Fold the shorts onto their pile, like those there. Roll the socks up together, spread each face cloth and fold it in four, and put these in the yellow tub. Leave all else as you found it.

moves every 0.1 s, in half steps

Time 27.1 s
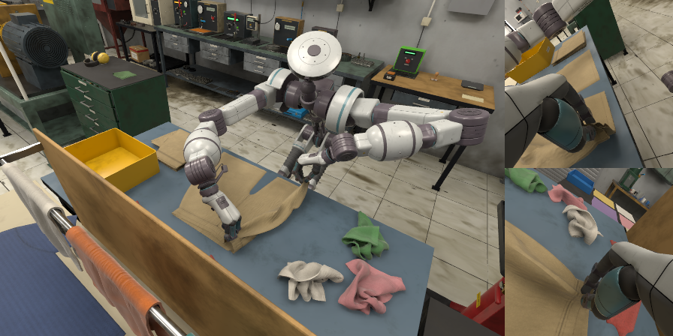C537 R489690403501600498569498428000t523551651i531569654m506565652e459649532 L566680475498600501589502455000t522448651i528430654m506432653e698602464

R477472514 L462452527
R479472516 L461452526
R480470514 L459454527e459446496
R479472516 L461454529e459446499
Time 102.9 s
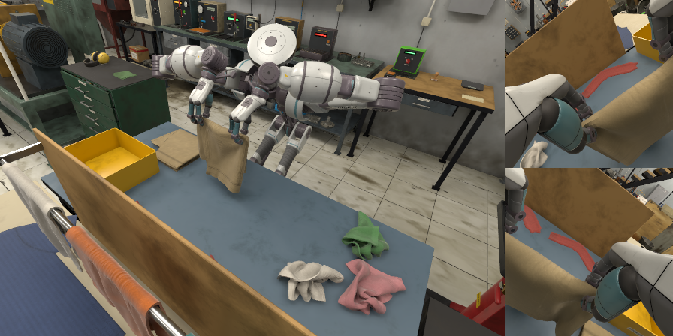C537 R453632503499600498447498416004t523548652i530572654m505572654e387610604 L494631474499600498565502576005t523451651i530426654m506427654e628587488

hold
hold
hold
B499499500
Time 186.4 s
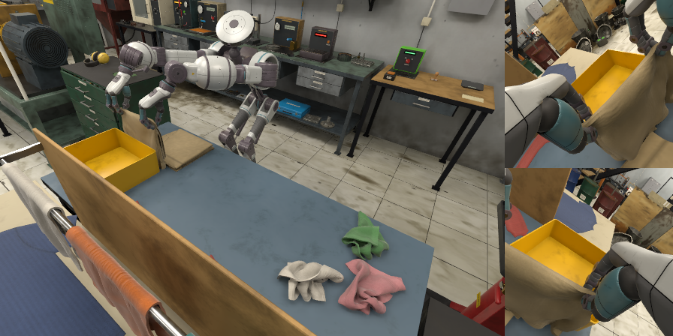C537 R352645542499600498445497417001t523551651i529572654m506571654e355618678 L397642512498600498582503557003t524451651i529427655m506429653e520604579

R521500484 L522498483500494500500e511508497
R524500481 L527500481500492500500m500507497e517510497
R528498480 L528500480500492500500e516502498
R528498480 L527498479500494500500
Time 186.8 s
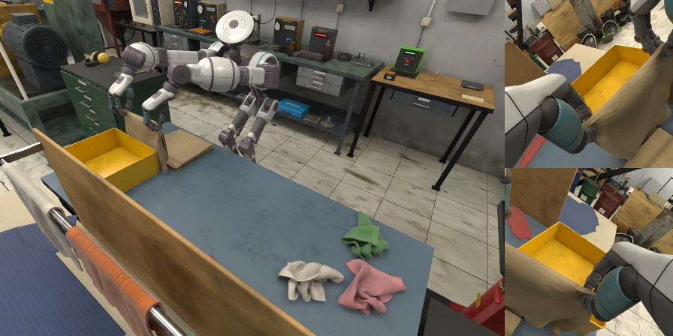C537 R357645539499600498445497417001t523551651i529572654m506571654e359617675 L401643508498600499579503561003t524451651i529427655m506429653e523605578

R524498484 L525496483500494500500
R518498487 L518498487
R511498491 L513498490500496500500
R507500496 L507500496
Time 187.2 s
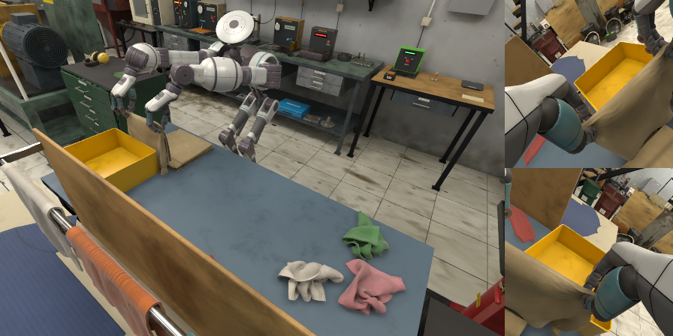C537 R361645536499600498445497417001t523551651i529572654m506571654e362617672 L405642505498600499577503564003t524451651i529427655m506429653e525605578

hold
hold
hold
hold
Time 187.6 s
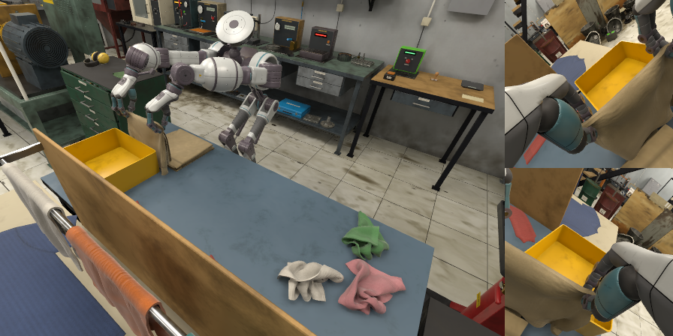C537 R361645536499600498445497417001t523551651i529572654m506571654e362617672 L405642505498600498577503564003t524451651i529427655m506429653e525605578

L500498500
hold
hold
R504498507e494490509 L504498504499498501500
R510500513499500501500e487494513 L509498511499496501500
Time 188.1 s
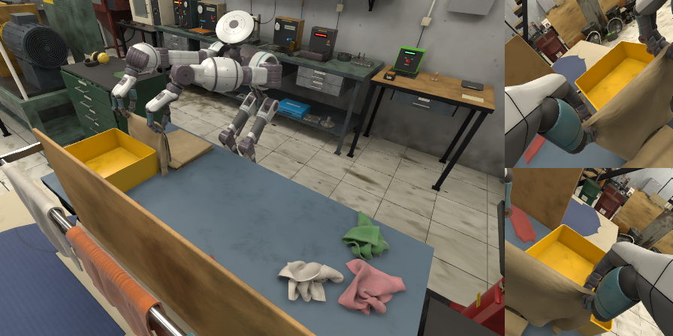C537 R361645536499600498445497417001t523551651i529572654m506571654e361617672 L406643506498600498576503564003t524451651i529427655m506429653e526605578

R516498521497500503500e479498521 L514498517499492501500
R519500527497500503500 L517500522497490503500
R521500530496500501500 L520502525496488504500
R524502532496500501500 L521506530496488504500
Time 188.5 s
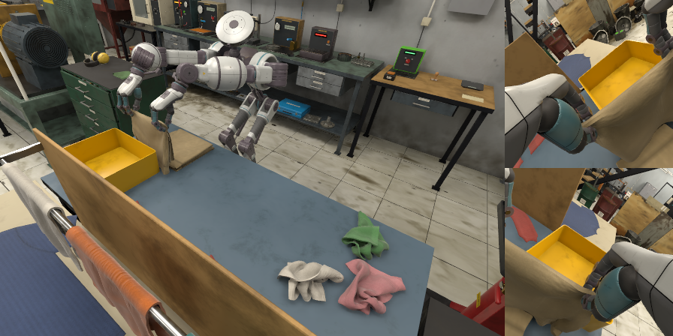C537 R365645541497600494445494417001t523551651i529573654m506571654e357617677 L409643510496600495572506570003t524451651i529427655m506429653e533603579

R524504532497500503500 L523506528496490504500
R524504532496500504500 L520508528496492504500
R524506529496500504500 L521508527496494504500t501477491
R521508530494500503500e479498524 L520510528496496504500
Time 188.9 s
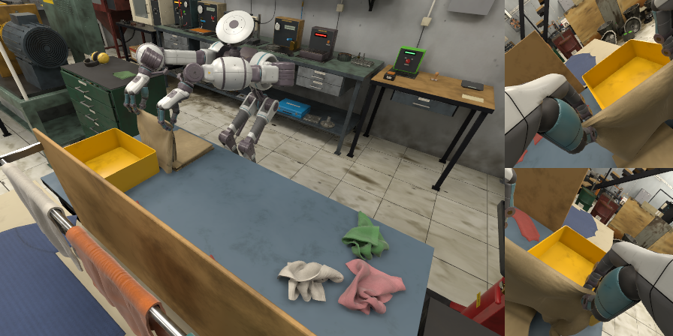C537 R370646547494599491445489417001t523551651i529573654m506571654e352618682 L413645515493599492567511573003t523451651i529427655m506429653e542602580

R520510528494500503500 L520510528496498504500
R521512530494500503500 L520514528496500504500e538516501
R521516530496500504500 L521518527494500506500
R521522527494500506500 L521522527494500506500t501476490
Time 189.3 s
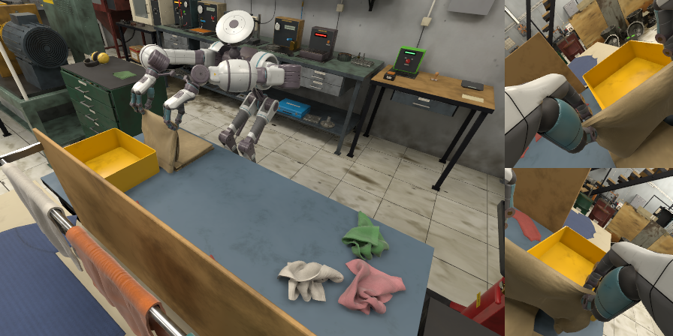C537 R374649553491599486446484418001t523551650i529573654m506571654e348619688 L417648521489599488566516573003t523451652i529427655m506429653e550605580

R520526525493500504500 L521524527494500506500
R519526527493500504500 L519524527494500506500
R516526527493500504500 L519526527493502507500
R519528527493500504500 L519526527493502507500
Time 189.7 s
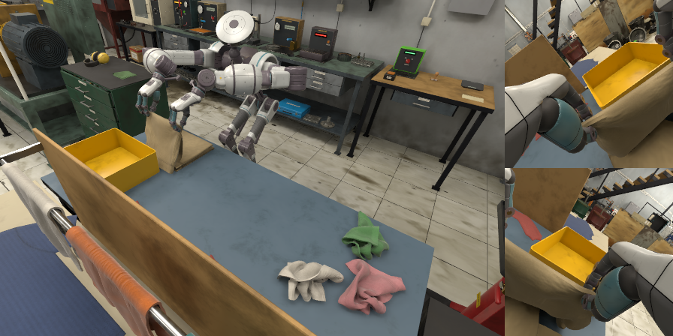C537 R378654558487597481446477419001t523551650i529573654m506571654e344623692 L421653526485597483566523572003t523451652i529426655m506429653e558608581

R520528525493500504500 L520526525493500507500i500521492
R519526524493500504500e487508518 L519526524493500507500
R519526524492500506500e487508518 L519526524493500507500
R519526524493500507500 L517526525494500506500m501508497
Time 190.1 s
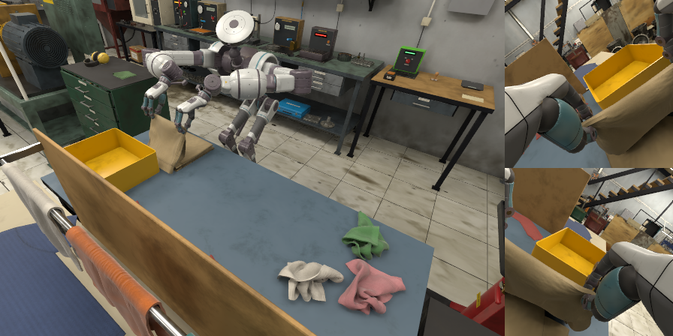C537 R381660563484595475447470420001t523551650i529573654m506571654e341625696 L424658531480595478565530570003t523451652i530427655m506429654e566611583

R516528524494500506500 L519528524494500506500
R516526521493500504500 L517528522493500507500
R517530522492500506500 L519528524493500507500
R519530524492500506500 L517528525493500507500
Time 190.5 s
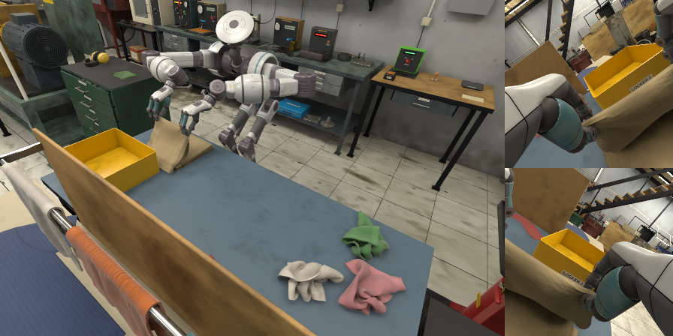C537 R385665567480593470449464422001t523551650i529573654m506571654e339629698 L428663535476593473563536569003t523451652i530427655m506429654e572616584

R516528524492500506500 L519528524493500507500
R516528524492500506500 L517530522493500507500
R517530522494500506500e494514509 L517528522493500507500e528532508
R519530524494500506500e496512507 L517528522494502506500
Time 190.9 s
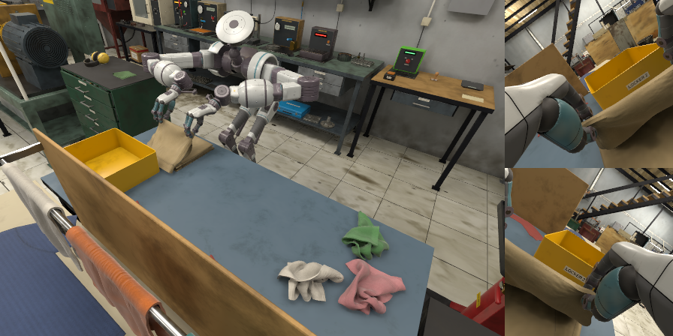C537 R388671572477591465450458424001t523551650i529573654m506571654e338634700 L431669540471591469561542567003t523451652i530427655m506429654e577621585

R517528522494500506500e496516507 L519528524494502506500
R517528522492500506500e496522507 L517528525493500507500
R516530524492500506500e497522506 L516530524493500507500
R516530524493500504500e497520506 L517530522493500507500
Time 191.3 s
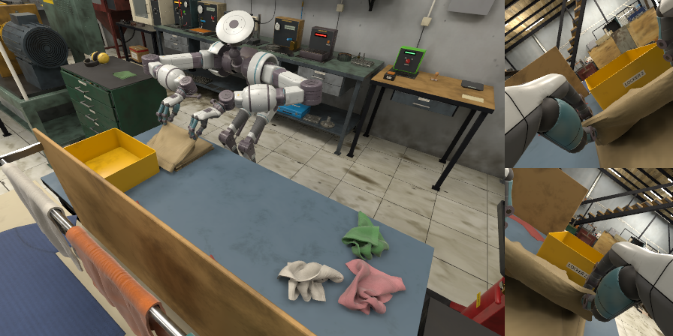C537 R391676576473588460452452427000t523551650i529573654m506571654e337637702 L434675544467588465559548565003t523450652i530426655m506429654e583627587

R517528522493502504500e497520506 L517528522494500506500
R519528524492500506500e500522503 L519526524494500506500
R519528524492500506500e500522503 L517526525493500507500
R517528525493500507500e499520501 L520526525493500507500
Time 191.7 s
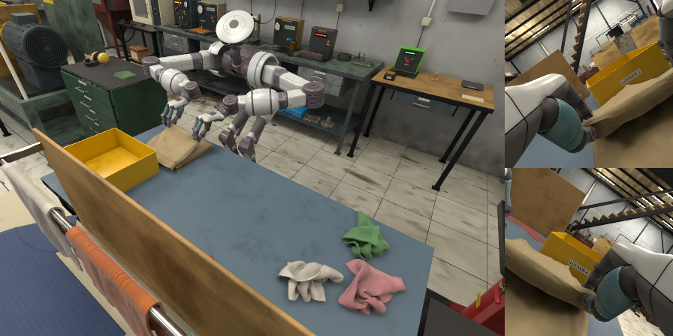C537 R394681581471584455453446430000t523551650i529573654m506571654e337642703 L438680549463584461557554562003t523450652i530426655m506429654e587631589

R520524525493500507500 L520522525490500507500
R521524527492500506500 L520522528492500506500m500509496
R519518524492500506500 L519520524493500507500
R514516523492502506500 L516516521494500506500
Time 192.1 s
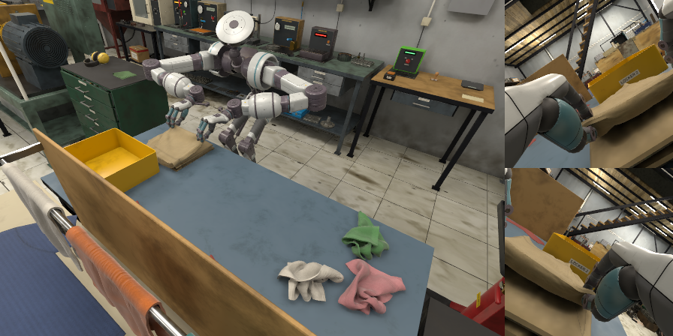C537 R398685585468581450456441433000t523551650i529573654m506571654e337646703 L441684553460581456554559560002t523450652i530427655m506429654e592635592

R511512517 L511512517494500506500e510502507
R509508511497500503500 L507508513e510492504
L506504506e506492503
hold
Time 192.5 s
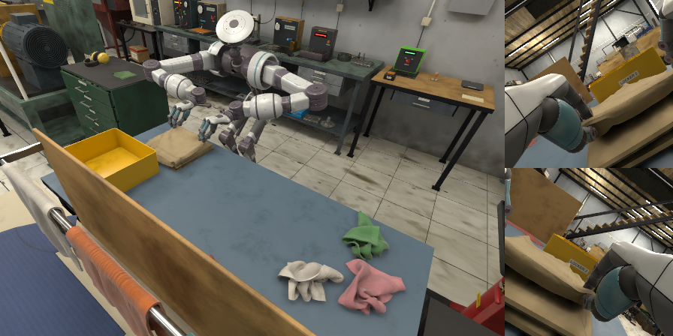C537 R399687587466578448457438435000t523551650i529573654m506571654e337648703 L443686555458578454553562558002t523450651i530427655m506429654e593635593

hold
hold
hold
R503502503499500501500 L503500503499500501500
R506504506 L503502506
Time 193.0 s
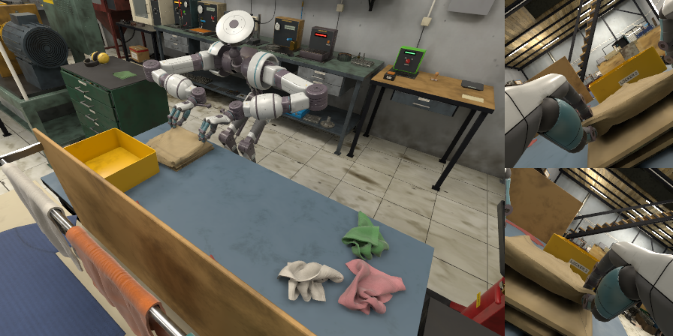C537 R399687587466578448457438434000t523551650i529573654m506571654e337648703 L443686555458578454553562558002t523450651i530427655m506429654e593635593

R507508510499500501500 L506506508499500501500
R507508510496500501500e501504499 L509508511497500503500
R507510513 L511510514497500503500
R510508513496500501500 L510510515497502503500
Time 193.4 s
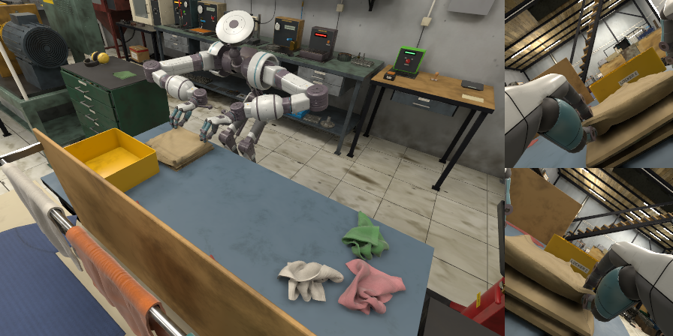C537 R401688589465577446458436436000t523551650i529573654m506571654e337649703 L444687557457577453552564557002t523450651i530427655m506429654e595637594

R509508514497500503500 L509508514497502503500
R509510511497500503500 L507508510497500503500e506496503
R506506508 L506504508e501496501
R504504504499502501500 L503502506499500501500e500492500
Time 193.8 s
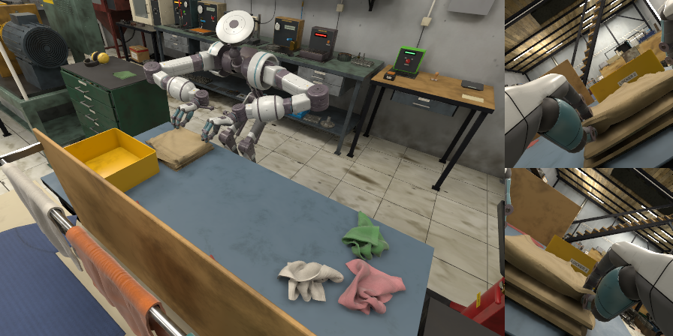C537 R403690591464575445459434437000t523551650i529573654m506571654e337651703 L446688559455575452551566556002t523450651i530427655m506429654e596637595

hold
R501500501
hold
hold
hold
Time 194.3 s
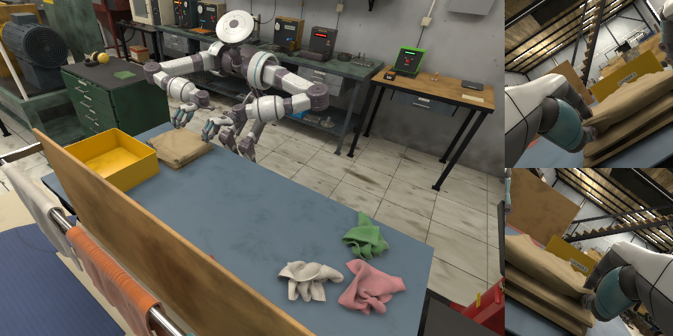C537 R403690592463575445458434438000t523551650i529573654m506571654e338652703 L446689560455575452551566555002t523450651i530426655m506429654e596636595

hold
R499498499t502520492i500482493 L500498500t501479491i499520492m501508496
R497496497t501516494i500485494m500493497 L499498499t501481493i499518493m500507497
R496496496t500510497i500488496m500495498 L497496494t500487495i500515495m500505498
R497496494t500508498i500490497m500496499 L497496494t499498499i501506498m500501499
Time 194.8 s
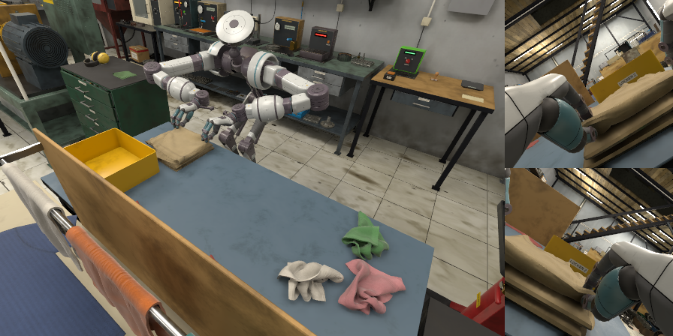C537 R402690591463575445458434438001t523550651i530572654m506571654e338651703 L445688559455575451551566555003t523451652i529427655m505429654e596636595

R497496494t500504499i500493498m500498499 L496494496t498508501i501499499m500496500
R497494494t499498501i500498499m500501500 L496496496t498506501i500500499m500498500
Rt499489502i500505500m500506501 L496496496t498508501i500495500m500495500
R497496497t499493501i500502500m500503500 L497496497t499506501i500497501
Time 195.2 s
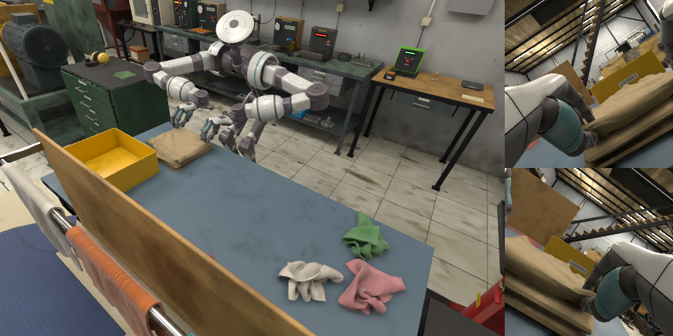C537 R402689590463575445458434438007t522546653i530573654m506573654e338651703 L445687558455575452551566555013t521459653i530426654m506425654e595635594

R499496499t499491501i500505501m500505501 L499496499t499508500i500495500m500495500
R499496499t500497500i500501500m500501500 Lt500504500i500498500m500498500
Rt500496500i500504500m500504500 L500498500t500503500i500496500m500496501
Rt500494500i500507500m500506500 Lt501504500i500493500m500494500
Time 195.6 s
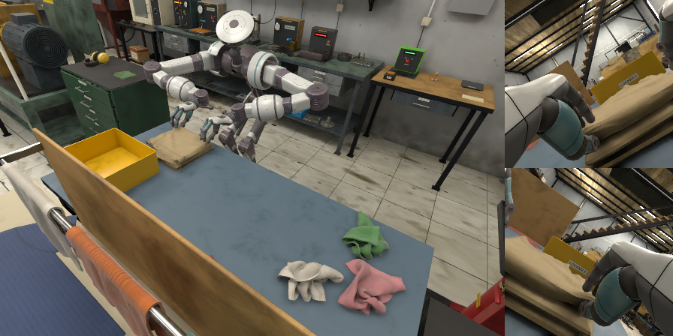C537 R402688590463575445458434438020t521537653i530578654m506578654e338651703 L445687558455575452551566555026t521466653i530420655m506420654e595635594

Rt500493500i500508500m500508500
hold
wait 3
Rt500498500i500501500m500501500 Lt500501500i500499500m500498500
R503500503i500502500 L503500503
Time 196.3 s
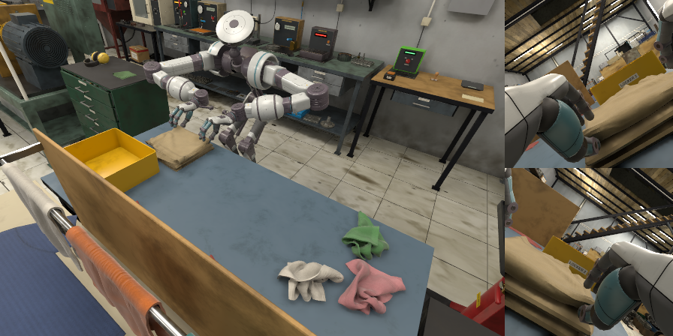C537 R402688590463575445458434438033t521531653i530585654m505585654e338651703 L445687558455575452551566555034t521469653i530415654m505415654e595635594

R506500508e499494499 L506500508i500499500
R514500517t500498500i500502500m500502500 L511500517t500502500i500498500m500499500
R517498522 L516500524t500503500m500498500
R521498527t500498500i500502500m500502500 L521498527t500504500i500498500
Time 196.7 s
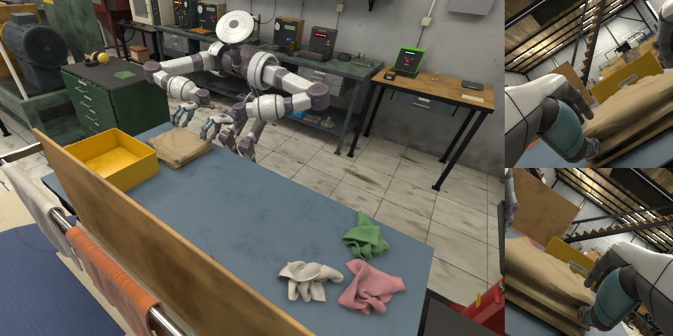C537 R404688593463575445459434438038t521529653i530587654m505587655e338651703 L447687561455575452551566555038t521471653i530413654m505413654e597636596

R520498528e500498497 L523498528
R523494531t500497500i500502500m500502500 L523492531t500502500i500498500m500498500
R521488530 L521488530i500498500
R517482520501500499500i500502500m500502500 L513482521501500499500t500501500i500498500m500498500
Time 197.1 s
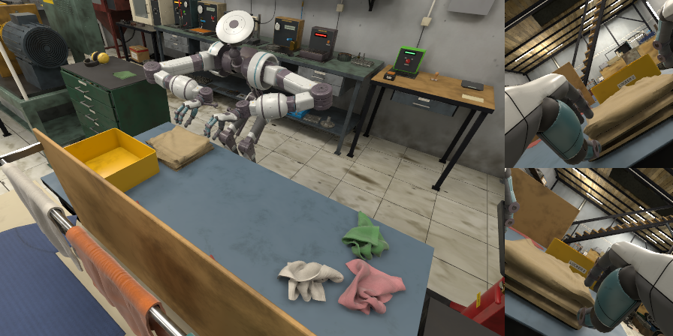C537 R408687599463575445458434438043t521526653i530589655m505589655e338651702 L451685567455575451551566555043t521474653i530410654m505410654e602636599

R507478507506500497500 L506478508503500497500t500502500i500498500m500498500
R499474499510498496500t501499500m500502500e494472503 L499474496507500493500
R494470494514498491500t501498500i500501500 L496470493511500489500
R493462490518498487500i500501500 L491464492517502483500
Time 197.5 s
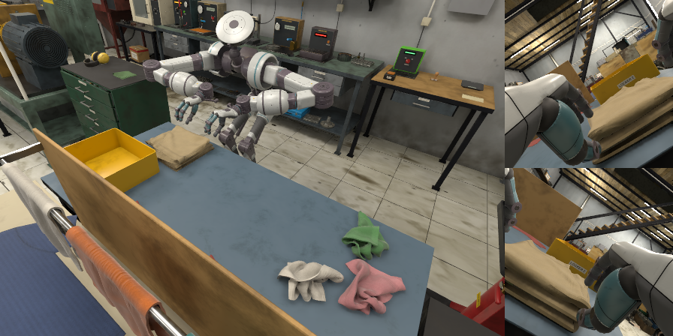C537 R409682600466579449457439434046t521525653i530591655m505591655e337647702 L452681568458579455553562558047t521475653i530409654m505408654e603634600

R490458487525498483500t500498500i500502500m500501500 L490458487522502480500t500501500i500499500m500499500
R487452482531498480500i500501500e494454506 L486452480527502476500
R483450478532498479500i500501500m500501500e496450504 L481450476529502473500t500501500i500499500
R481450473532498479500e500454500 L480452475529504473500
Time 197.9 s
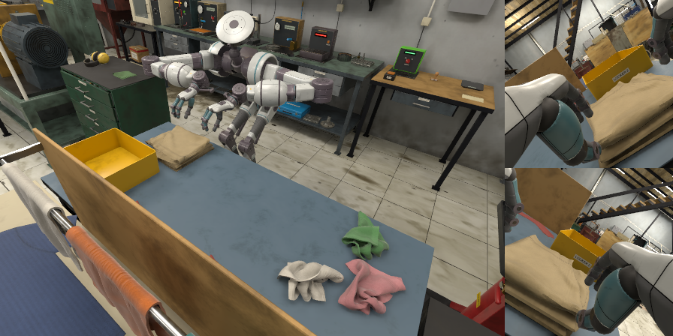C537 R407674597477591465451459423049t521524653i530592655m505592655e336639703 L450672565472591469563542566048t521476653i530408654m505408654e598626597

R481456473528496480500e501466499 L480458475527502476500
R486466477521498484500e501476496 L481466479521502481500
R489478483515498490500e501484496 L487478485514500486500
R493488490508500494500e503488497 L494486492507500493500
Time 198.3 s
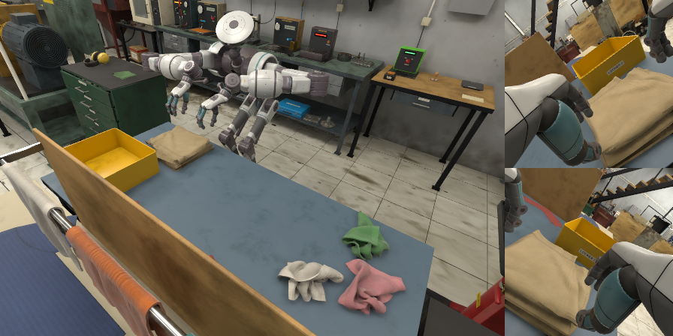C537 R404668593488597481449478417049t521523653i530593655m505593655e337633702 L447666561484597484568522570049t521476653i530407655m505407654e590617593

R497492497503500497500e500496500
Re500502500
L500502500500500500500
hold
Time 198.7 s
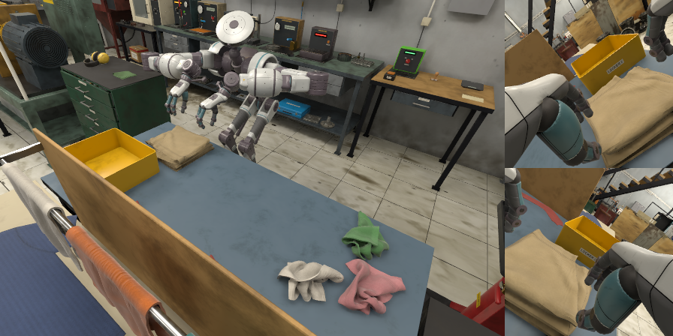C537 R404666593489598482449479417049t521523653i530593655m505593655e337633702 L447665561485598485568521570049t521476653i530407655m505407654e589616592

hold
hold
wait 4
L501500499
L504498496
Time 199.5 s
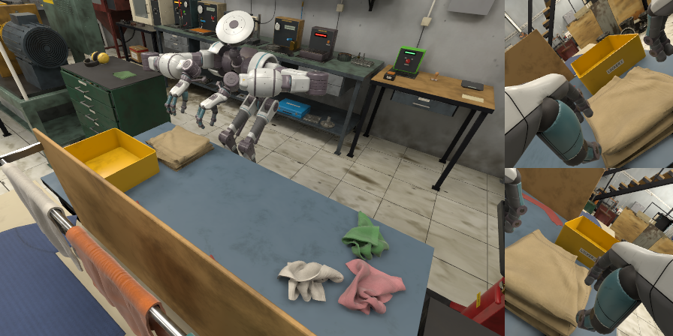C537 R403667593489598482449479417049t521523653i530593655m505593655e337633702 L447665561486598485569521570049t521476653i530407655m505407654e589616592

L508498494
L510498493499500499500
L511498491
L513496490499500499500e510494507
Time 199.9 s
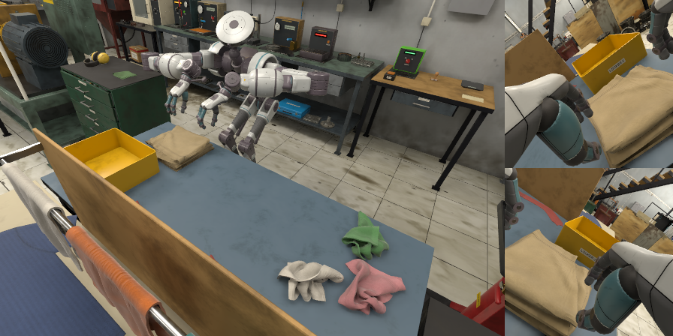C537 R404667593489598482449479417049t521523653i530593655m505593655e337633702 L448665559486598484569521570049t521476653i530407655m505407654e590616593

L514496489499498499500e510494507
L517496489497498497500e514492508
L520496486e511498508
L521494484496500499500e514496511
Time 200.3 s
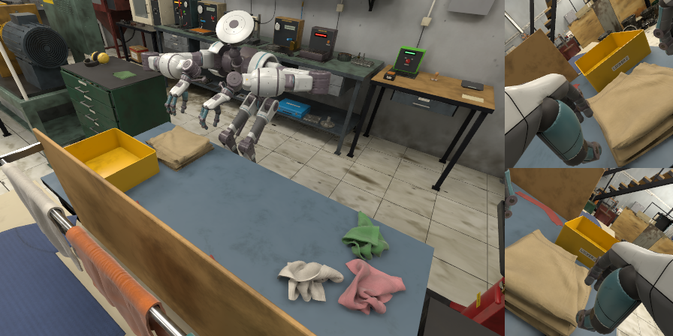C537 R403667593489598482449479417049t521523653i530593655m505593655e337632703 L452664557487598483568521570049t521476653i530407655m505407654e592615595

L522494483e518500513
L525494483496498499500e518500513
L528496483e517496514
L530494481497500497500e519494515
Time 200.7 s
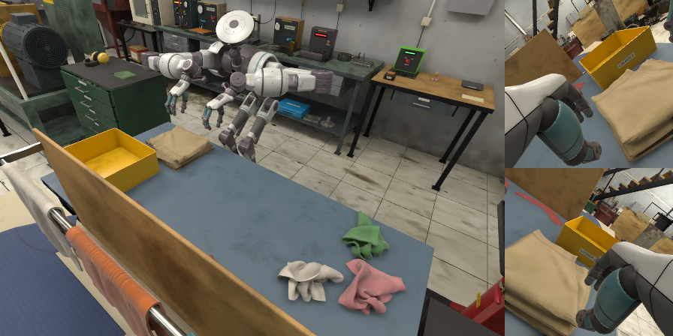C537 R404667593489598482449479417049t521523653i530593655m505593655e337632703 L456663553488597481568522570049t521476653i530407655m505407654e596615597

L531494480497500497500e521502515
L532494479e521506515
L532494479497498497500e520506514
L534492477496498499500e523504517
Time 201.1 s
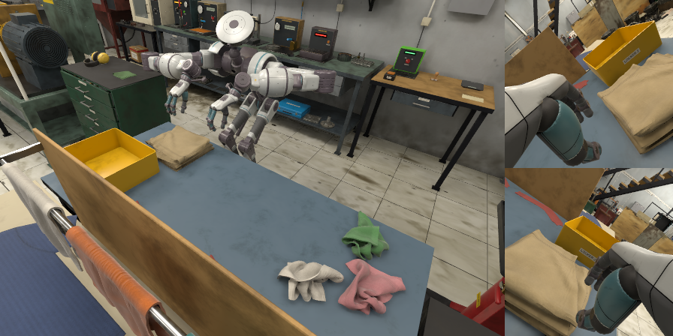C537 R404667593489598482449479417049t521523653i530593655m505593655e337633703 L463662549490597479568523570049t521476653i530407655m505407654e601616601

L535494478e526502520
L538496478497500500500e524504521
L538496478497500497500e524510518
L537498480e524510518
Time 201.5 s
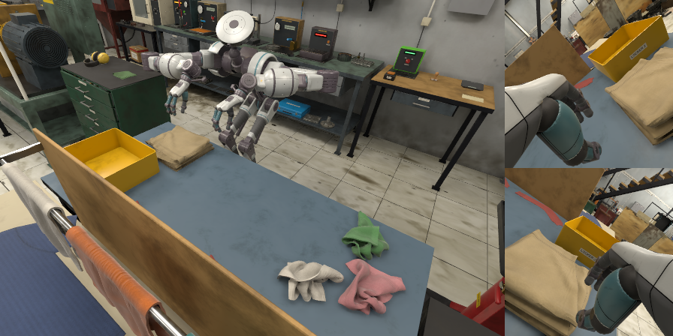C537 R404667593489598482449479417049t521523653i530593655m505593655e337633703 L469661545490597477568524569049t521476653i530407655m505407654e606617604

L537498480497500500500e523510520
L537500480497500500500e527514521
L538500481497500500500e526522520
L537502483e520520517
